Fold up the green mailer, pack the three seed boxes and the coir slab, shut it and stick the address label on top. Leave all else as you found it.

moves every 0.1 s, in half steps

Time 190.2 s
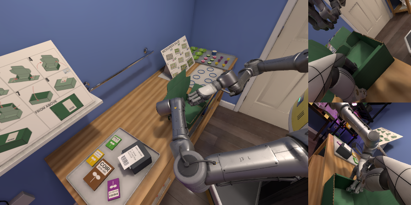C543 R554652404458591500415461465000t527586609i524598617m505591620r486585615e665633465 L521680400488599513427500431022t515468634i525429635m507431635r489433632e525617294

R547472570493498511500 L503472498
R555470588494484506500 L503464498r500497500
R555470593495482503500e590380569 L504462500
R555468593494480501500 L503462498
R556468590494480501500t501503498 L503462498
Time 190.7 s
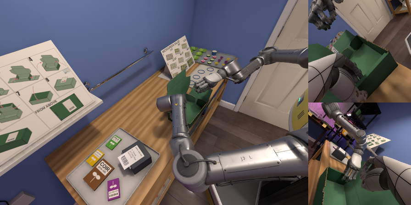C543 R567645424454588491421454459000t527587609i524598617m505591620r486585615e688611479 L522672400488598513427500431027t515471634i525428635m507428635r489427631e523613293

R553468589492482502500t500502499 L502464496
R552470588494482501500t501502498 L503466498
R537478564497490502500t500502499 L526478513500494496500
R515486531498498501500t501502498 L552494530500488491500
R505498504 L570506543499486489500
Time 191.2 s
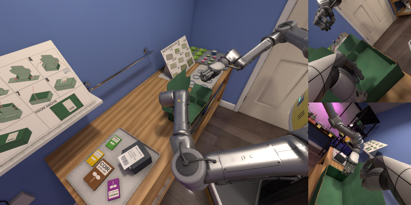C543 R577639441453586482427451452000t527587609i524598617m505591620r486585615e698580484 L527666402491599512430502428027t515471634i525428635m507428635r489427631e523612294

L571508545499486489500
L549526530500490491500e513524527
L522548510
R500498496i500497500 L503564498502498499500
L500564496
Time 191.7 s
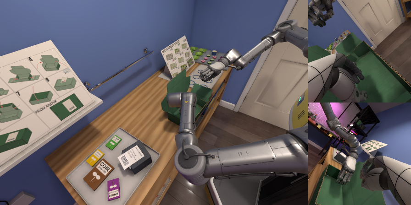C543 R577639442454587482427451452000t527587609i524598617m505591620r486585615e698579484 L538675409496599510436505423027t515471634i525428635m507428635r489427631e526619299

L500542496
hold
hold
L501498497
hold
Rt501502498
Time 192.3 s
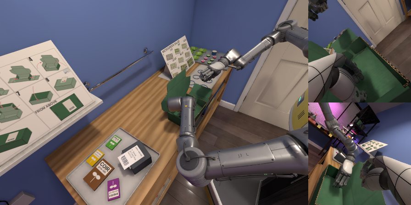C543 R577639441454587482427451452000t527587609i524598617m505591620r486585615e698579484 L538681409496599511436505423027t515471634i525428635m507428635r489427631e528622299

R500498496t500502499
Rt501502498 L498498497
R500498496t500502498
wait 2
Ri500495498
Rt500499500i500496503m500501500
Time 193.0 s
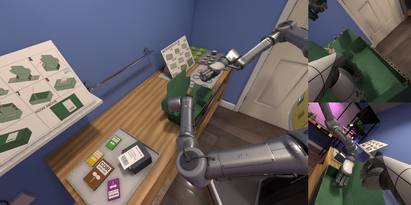C543 R577639441454587482427451452000t527587609i524598617m505591620r486585615e698579484 L537681409495599511436505423027t515471634i525428635m507428635r489427631e528622299

Rt495477515i500507513m500505504r500503503
Rt488440526i500517517m501509509r501511510
Rt484412521m501516513r502518514
Ri500504504m501515510r503522512
Rt493454497i500500501r502513506
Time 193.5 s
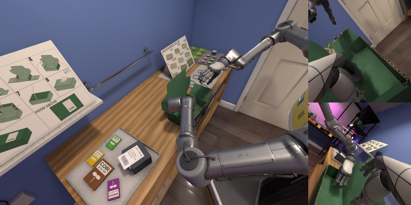C543 R577639441454587482427451452089t511506636i524614634m506608634r488605629e698579484 L537681409495599511436505423027t515471634i525428635m507428635r489427631e528622299

Rt497482496m500505501
Ri500501500r500503500
R501500497t500502500i500496501m500499500r500498500
R508504518497494502500t501507501i500492502m500494500r500494500 L501500497
R517510546493486504500t502510501i500490501m500491500r500490500e466422505 L502502496
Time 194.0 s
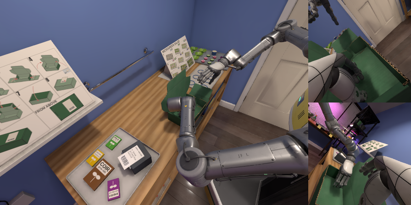C543 R577640442454586480428450452102t509492633i524610635m506610635r489608631e697576485 L537681409495599511436505423027t515471634i525428635m507428635r489427631e528622299

R524510567490482506500t502510500i500490500m500489500r500490500 L502504496
R533518578487478505500t502511500i500490500m500489500r500490500 L503504498
R537520594485474506500t502511500i500490500m500489500r500490500 L503504498
R543526604484470504500t502511500i500489500m500490500r500489500 L502504496
R543526609484468504500t501505500i500489499m500490500r500495500e437530506 L501504497
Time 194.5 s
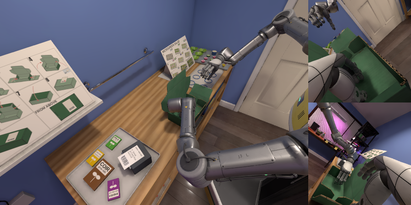C543 R584643461453581464440441446071t512508634i524595636m506594635r488593631e688567485 L538682408495599511436505423027t515471634i525428635m507428635r489427631e528623299

R534520580488474502500t501505500i501496500m500495500r500495500e440530504 L501506497500498500500
R516508537t501505500i501497500m500496500e464518502 L501510497
Rt500506500i500498500m500499500 L502512496
R501496495500500500500t501516498i499490499m500496499 L502512496
Rt500500501i500499500m501500500 L502514496
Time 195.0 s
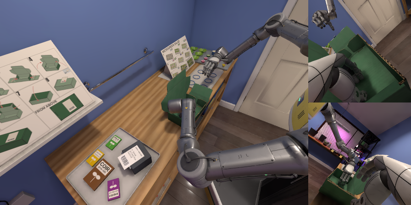C543 R590646474458577451450436442053t513517634i525586635m506586635r489586631e682571486 L538684409495599511437505423027t515471634i525428635m507428635r489427631e528624299

Rm500500501
Rt499493501m500501501
hold
R499498498
R496520498499498503500 Lt500501500
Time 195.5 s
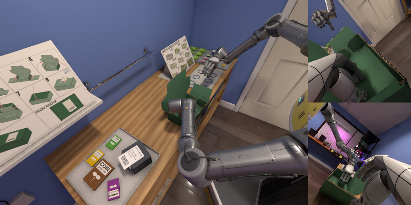C543 R590647474458576451450435442053t513516634i525585635m506586636r489586631e681571486 L538684409494599510437504423026t515470634i525428635m507428635r489427631e528624299

R492554493498498508500
R486580492496496514500
R485586490496496514500 Lt500501501
R485586490496496514500
R485584490496498514500e452590481
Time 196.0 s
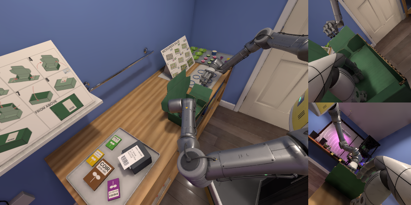C543 R586667472451569447460428444053t513516634i525585635m506586636r489586631e673589484 L538684409494599510437504423026t515471634i525428635m507428635r489427631e528624299

R481558483497498511500
R474516471
R469484465499500503500
R469474462
R468474463
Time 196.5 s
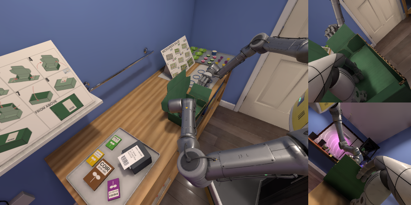C543 R579669464449566445463425445053t513516634i525585635m506586636r489586631e668596483 L538684409494599510437504423026t515471634i525428635m507428635r489427631e528624299

R468474463
R467480461498500501500
R466484460e480494497
R466486460e477494497
R466488460e477496497 Lt500501501
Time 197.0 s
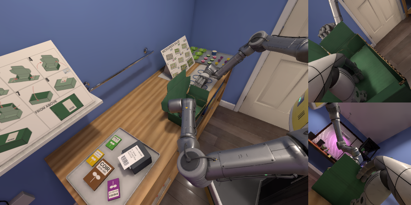C543 R570665455448565444464425445053t513516634i525585635m506586636r489586631e664593483 L538684409494599510437504423026t515470634i525428635m507428635r489427631e528624299

R467494461503500501500 Lt500502501
R472500467
R476504474503500501500
R477506476504502500500t500501500m500499500
R478508473510502497500t500502500i500499500r500497500
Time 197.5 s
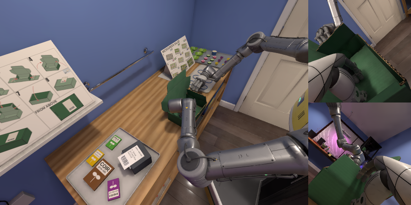C543 R563666447448567447463426443052t513517634i525584635m506585636r489586631e660594482 L538684409494599510437504423027t515471634i525428635m507428635r489427631e528624299

R481510471517502493500t501508499i499497500m500498499
R485512469520502491500t501515498i499493499m500496499
R487514468521504488500t501518497i499491499m500494499
R486514471530506480500t499495501i501501501m500500501
R487512477542506469500t498491502i501503502m500500501r500498500
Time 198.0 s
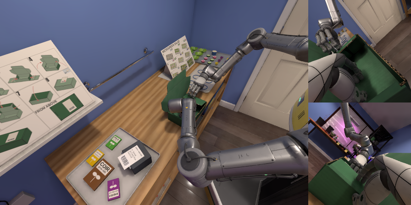C543 R560669442456582464453445431039t514525634i524580635m506581635r489583631e659589482 L538684409494599510437504423027t515471635i525428635m507428635r489427631e528624299

R488512484541506467500t498490501i501504501
R490512494535506476500t499495500 Lt500501500
R495514498530506483500t500498500
R495516498528506484500t500501500m500499500
R496516500523504487500t501505500r500497500
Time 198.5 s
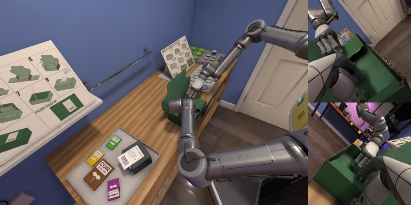C543 R558674441473596492442477422047t513519634i525583636m507581636r489582631e651577481 L538684409494599510437504423026t515471634i525428635m507428635r489427631e528624299

R497516502513502490500t500507499i499496499m500498499r500494500
R500516504508502493500t500507499i499495499m500497499r500495500
R500516504506502494500t500506499i499494499m500497499r500496500
R500516504509500495500t500504500i500495500m500497500
R498514504510496494500t500503500r500498500 Lt499503501
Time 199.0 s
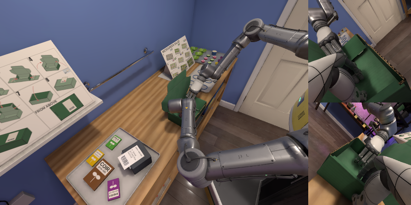C543 R558678442478597500440486421034t515528633i525579635m507578635r489575631e646574480 L538684409494599510437504423026t515471634i525428635m507428635r489427631e528624299

R498512501511492491500t500502500i500496500m500498500r500498500
R498512501511492491500t500502500i500495500m500497500r500497500
R499512503509492492500t500502500m500497500
R500512504509494492500t500503499i500495499m500497500r500498500
R502508503509496492500t500503499i500495499m500497500r500498500
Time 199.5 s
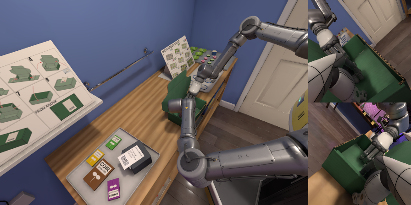C543 R558681443484599507445497416027t516531633i525575635m506574635r489571631e637570476 L538684409494599510437504423026t515471634i525428635m507428635r489427631e528624299

R503502505510498494500t500504499i499495499r500498500
R504500502507500496500t500504500i499495500m500498500r500498500
R504500502t500504499i499494499
R502498503497500502500t500505499i500492499m500496499r500499500 Lt499504501
R503496505490498506500t500506498i500491498m500495499r500498500
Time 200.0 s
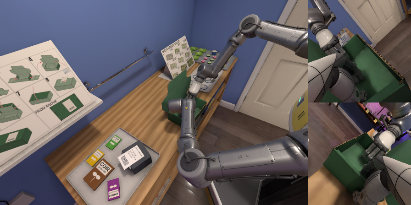C543 R559681444486599509445500416023t516535632i525575635m507573635r489569631e635567475 L538684408494599511437505423026t515470634i525428635m507428635r489427631e528624299

R505492504485496511500t500507498i499490498
R505490504482496513500t500508498i499490498m500496499r500498500e527522515
R504490502485496511500t500509498i499490498m500496499e520518511
Rt500510497i499489497m500495498r500498500
Rt500512497i499488497m500494499r500498500 Lt499504501
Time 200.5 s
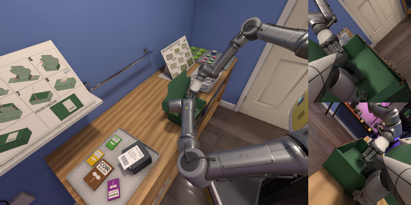C543 R559680444478598498448487415018t516537632i525572635m507570635r489567631e641572478 L538684409494599510437504423026t515471634i525428635m507428635r489427631e528624299

Rt500513496
Rt501514496i499487497
R501496502497500502500t501517494i498486496m499494498r500497499
R503496501490498506500t501518494i498485496m499493498r500496499
R503494501486498508500t501519493i498484495m500492497
R502492503485496511500t501521492
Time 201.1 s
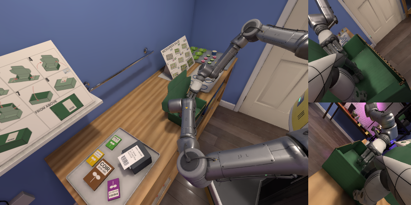C543 R559679444475597492449480416016t516537633i524570636m506568635r489566632e643574479 L538684409495599510437505423026t515471634i525428635m507428635r489427631e528624299

R501492502485496511500t502522492i499484495m500492497r500496499
R503494501485496511500t502523491i499483495
R501492502489498509500t502524491m499491497
Rt502525490i498483494r500495498 Lt499504501
R499496498503500498500t502526489i498482493m500491496
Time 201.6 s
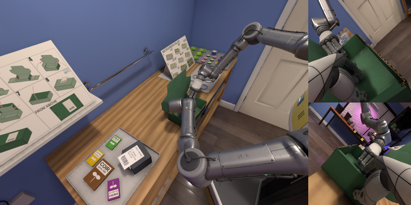C543 R559678444469594482453469417015t516537633i525570636m506568636r489565632e647579480 L538684409494599510437504423027t515471634i525428635m507428635r489427631e528624299

R500502496515502489500t502527489i497481493
R499502494522504485500t502528488
R499504494525506483500t503529487i498481493
R497506495525506483500t503531486i498481493
R498510497527506482500t503532485i498480493r500497499
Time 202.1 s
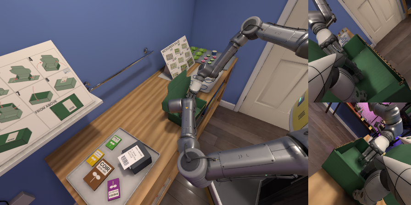C543 R559679444481598502447492416015t516536634i524568635m507566634r489563631e640571477 L538684409494599511436505423026t515471634i525428635m507428635r489427631e528624299

R499510498520504486500t503534484
Rt504536483m499492497 Lt499505501
R502512503505500497500t504537482i498481493
Rt504538481i498480493
Rt504539480i498480492m500491497
Rt504539479
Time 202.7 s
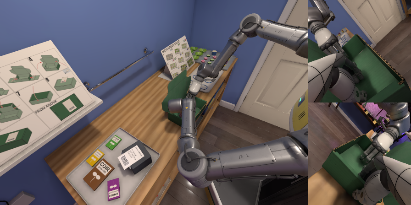C543 R558679443485599508446499416015t516536634i524567635m506566634r488563630e636566475 L538684409494599511436505423026t515471634i525428635m507428635r489427631e528624299

R503508505497500502500t504539479
R506506506488498507500t504539480
R506502506481496511500t504539480
R506498506480494514500t504538481
R505496504482496513500t503537480i499478492
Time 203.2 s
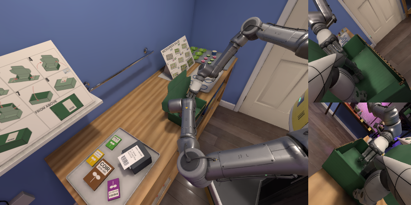C543 R559679444479598498448487416014t516537633i524568635m506567635r488564631e642572478 L538684409494599510437505423027t515471634i525428635m507428635r489427631e528624299

R501494502485496511500t503536481 Lt499505501
R502492499487496510500t503535482r500496499
R501494497487498510500t503534482i496480492
R501494497486498508500t503536481i496480492m500491497
R501494497486496508500t502533482r500496499
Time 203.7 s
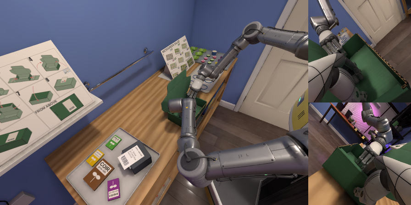C543 R559678445470594484452471417004t517543631i525563634m506562634r488562631e647579480 L538684409494599510437504423028t515472634i525428635m507428635r489427631e528624299

R498494497488496507500t502533483i497481493
Rt502533483m499492497r501495498 Lt499503501
R498498492505502497500t502533483i497481492 Lt500502501
R497500490517504490500t502533483
R494502490525504483500t502534482r500495498
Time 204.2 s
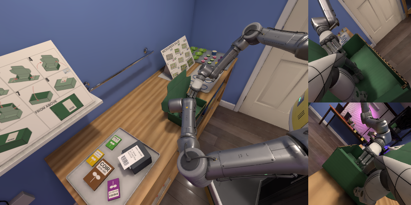C543 R559678445469594483453469418004t517542632i525563635m506562634r489561631e647579480 L538684409494599510437504423028t515472635i525428635m507428635r489427631e528624299

R494504490527506482500t502534482
R496504489529506481500t502534482 Lt500502500
R497506490529506481500t502534481m500494497
R498508492522504485500t502535481
Rt502535481i497483493r500497499 Lt500501500
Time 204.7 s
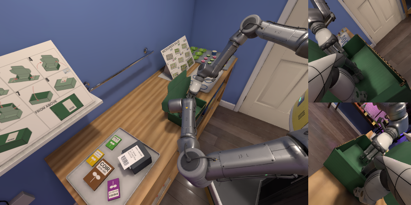C543 R559680444485598508446498416003t517542632i525561634m506561633r489559630e637567475 L538684408494599510437504423027t515472634i525428635m507428635r489427631e528624299

Rt502535481i497484493m500495498
Rt502535481
R501506497502500499500t501535481 Lt500501501
Rt501535481 L504486500
Rt501535481 L510444506
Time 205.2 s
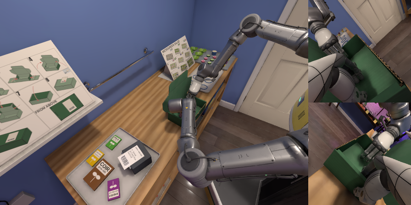C543 R559680444485598509446500416003t517542632i523562634m506561633r489559630e636567475 L538684408495599510437504423028t515472634i525428635m507428635r489427631e528624299

R501506497t501535481 L523412512508490498500t500499500
Rt501535481 L543410510517472497500
Rt501535481 L558418509524460493500
Rt501535481 L561422509527456494500
Rt501535481 L561446511513476499500t500503500i500496500m500496500r500497500
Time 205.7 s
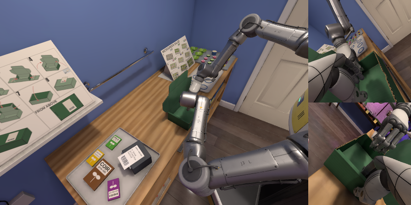C543 R559680444485598509446500416003t517542632i523562634m507561633r489559630e636566475 L547664412494598521454516413027t515472635i525428635m507428635r489427631e531628293

Rt500535481 L564482512492510507500t499506500i500493500m500492500r500493500
Rt500535481 L565506514476536511500t499507500i500493500m500492500r500493500
Rt500535481 L563514510472544511500
Rt500535481 L547510506477534508500
Rt500535481 L523504501
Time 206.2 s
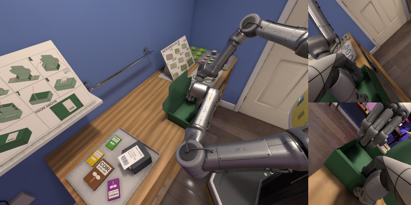C543 R559680444485599509446500416003t517542632i523562634m507561633r489560630e636566475 L563662414490599511440503420042t514478635i525420635m507420635r489420631e528621307

Rt500535481
Rt500534481m500495499 L501498497
Rt500535481
Rt499535481
Rt499534481
Rt499534481r500496499 L501500502
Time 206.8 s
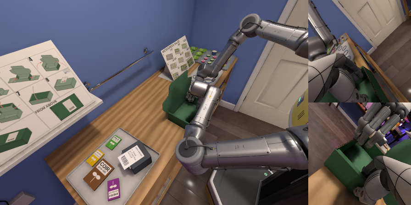C543 R559680444485598509446500416004t517542632i523562634m507561634r489560630e636566475 L564662414489599509437500422043t514479635i525420635m507420635r489419631e528620308

Rt499534481
Rt499534481 L502500499
Rt499534481r500496498
Rt499534481
Rt498534481 Li500499500
Rt498534481 Lt502488500i501485500m500494502r500498500
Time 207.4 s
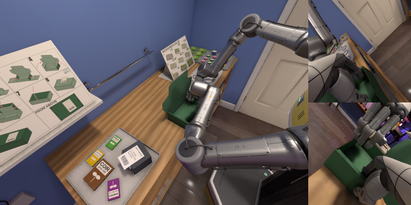C543 R559680444485598509446500416003t517542632i523562634m507561634r489559630e636566475 L564662415489599509437500422043t514479635i525419635m507419635r489419631e528621309

Rt498534481 Lt506465497i503461494m500471503r499485502
Rt498534481 Lt511440485i503442482m499448497r497462498
Rt498534481 Lt514430467i502449476m498435482r495445487
Rt498534482i499484494 Lt512448467i501467477m498452479r494444474
Rt498534482 Lt506475480i501485486m499476484r496469482
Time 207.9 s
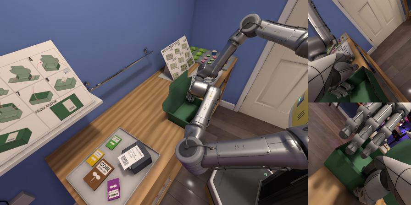C543 R559680444485598509446500416003t517542632i524562634m507561634r489559630e636566475 L564662415489599509437500422036t528403609i528353613m505348623r484361620e528621309

Rt498534481m499494497 Li501494494m499492493
Rt498534481i498485494 Lt500501501i499509507m500503501r499501501
Rt497534482 Lt499503502i498534516m500523511r501514508
Rt497534481 Lt499505504i497553509m500549511r503537513
Rt497534481 Li498550497m500556500r504554504
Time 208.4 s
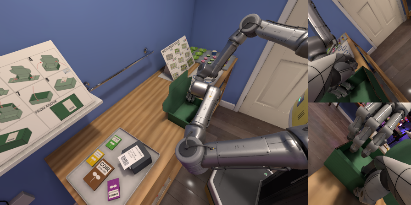C543 R559680444485598509446500416004t517542632i526562634m506561634r489560630e636566475 L564662415489599509437500422007t530399604i526383622m505368629r483367621e528621309

Rt497534481 Lt499506506i499528493m500538494r502545496
Rt497534481 Lt499503503r501527490
Rt497534481 Lt499503503i499515496m500506496
Rt497534481 Lt499503503
Rt495530485i497487495m500496499r500497499 L502504503
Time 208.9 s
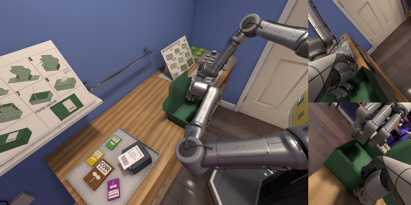C543 R559680444485598509446500416003t517542632i526562634m506561634r489560630e636566475 L564662415489599509437500422000t529402607i526396619m505408621r486415614e528621309

Rt493523490i498491497m500498500r500498499 L511526519
Rt492517492i499495498m501500500 L519544533500498500500t499503502i499514497
Rt493513495i500497499r500499500 L514540524
Rt494510496i500498499m500501500 L505524509
Rt494508498i500498500r500499500 L501518497501500502500
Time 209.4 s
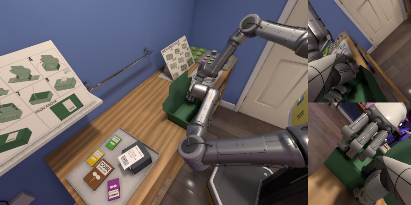C543 R559680444485598509446500416006t517542632i525564635m507563635r489561631e636566475 L567670420489599508438500422000t528405608i526397619m505409620r486415614e531625313

Rt494506498m500501501 L501518497
Rt495505499i500498500 L501518497t500501501
Rt495505498m500498499 L500524496t500499499
Rt496506498m499497498 L497528495i500512498
Rt496506499 L497532495t500500499i500514498
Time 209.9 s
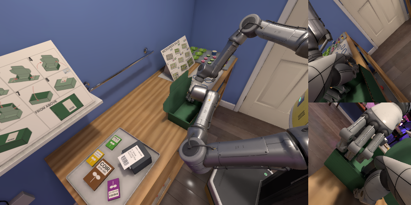C543 R559680444486598510446500416007t517541633i525564635m506562634r489560631e636567475 L567672420491599511437503422000t528405608i525397616m505409620r486415614e532627312

Rt496506499m500498500 L497534495i500517498
Rt496506498m500499500 L499536494t500501499i499520497
Rt496506498 L496540493t500501500i500522497
Rt496507498m500498500 L496540493t500501500i500523496
Rt496507498 Lt500500499i500512498m501502502
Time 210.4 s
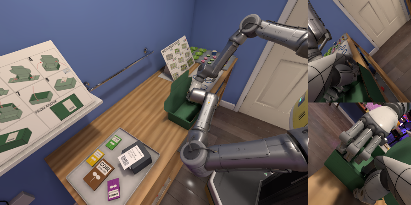C543 R559680444486598510446500416006t517540633i525564635m506562635r489560630e635567475 L566674419492599514437506422000t527410610i525401616m505407618r486415614e533629310

Rt496507498 L499530494t500500498i500508499m501503503
Rt496507498 L501516497t500500498i500507499m501504503
Rt496507498 L502502499t500500498i500506499m501505504
Rt497507498 L503488501
Rt496506498 L501472497t500500499m501504503
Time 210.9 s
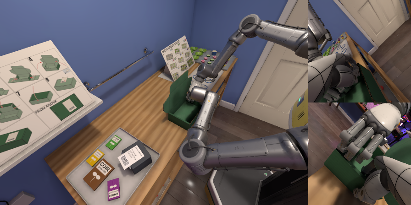C543 R559681444486599509446500416006t517541633i525564635m507562635r489560630e636567475 L566673419490599511438503422000t527412609i525401616m506410621r486415614e532628311

Rt496506498 L493446488t500499499m500503501
Rt497506498i499497500r500499500 L486428480m500499499
Rt497506498 L490450483i500505499
Rt497507498 Lm500498498
Rt497507498 L501498497t500499499
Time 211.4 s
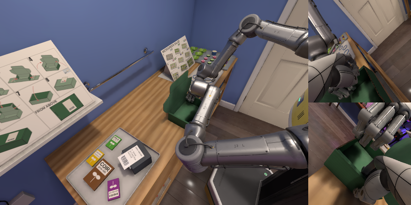C543 R559681444486599509446500416006t517541634i525564636m507562636r489561631e636567475 L564662416489599509438500422000t527411609i525401616m506410620r486415614e528621310

Rt497507498 Lt500499498
Rt497512496i499494498m500496499r500498499 L496494493502498499500t500500499
R500502500t499524489i498487495m500492496r500496498 L472482470502486496500t500499498
R496502500500498500500t502537480i497480491m499488494r500495498 L448468445504476491500t500499499
R495500498t502537479i497479491r500495498 L434460429506470490500t500499498
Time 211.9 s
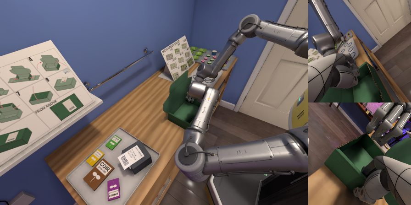C543 R558681444486599509446500416004t517542633i525563635m507562635r489560630e635567475 L559659411491599510445503417000t527412608i525402616m506410620r486415614e526620302

R493500499t501537480 L433460427507470489500t500499499
R494500501500498500500t501536480 L434460429505470488500i500504500
R495500503t501536480 L435460431505470488500
R497500502t501536480 L435460431506470490500
R496500500502498499500t500533482i495482492m500489495r500496498 L435460431506470490500i500504499
